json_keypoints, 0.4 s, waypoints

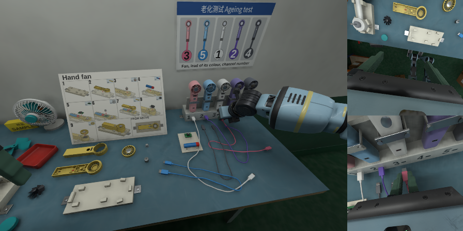R 699 -302 46, 60 2 -80, 4 -100 0, 15. L 357 300 235, 0 0 -100, 0 -100 0, 110. Base. Camera 222 -9 452, 78 -8 -61, -10 -99 0
{"right": {"points": [626.8, -304.9, 141.6, 698.4, -285.0, 45.8, 699.7, -319.6, 45.8]}, "left": {"points": [356.5, 300.2, 355.4, 356.6, 235.2, 235.4, 356.4, 365.2, 235.3]}, "base": [0.0, 0.0, 0.000]}

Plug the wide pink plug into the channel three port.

{"right": {"points": [634.8, -304.7, 135.6, 706.7, -292.1, 39.8, 707.5, -312.1, 39.8]}, "left": {"points": [356.4, 300.4, 355.5, 356.6, 235.3, 235.5, 356.4, 365.3, 235.4]}, "base": [0.2, 0.0, 0.000]}
